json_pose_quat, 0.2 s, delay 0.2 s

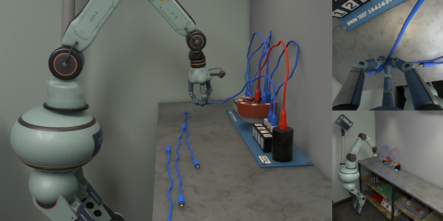R 471 81 74, 8 10 -99, -78 -61 -12, 1, tips 0 -14 146, 4 3 146, -5 4 143. Base. Camera 331 -1387 432, 0 97 -25, 100 -1 -5
{"arm": {"position": [0.471, 0.081, 0.074], "rotation": [0.061, -0.898, 0.435, -0.015], "gripper": 0.001, "thumb": [0.000, -0.014, 0.146], "index": [0.004, 0.003, 0.146], "middle": [-0.005, 0.004, 0.143]}, "base": [0.000, 0.000, 0.000]}

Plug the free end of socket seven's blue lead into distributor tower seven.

{"arm": {"position": [0.505, 0.027, 0.130], "rotation": [0.087, -0.924, 0.307, -0.209], "gripper": 0.004, "thumb": [0.000, 0.004, 0.137], "index": [-0.016, -0.009, 0.130], "middle": [0.007, -0.004, 0.133]}}
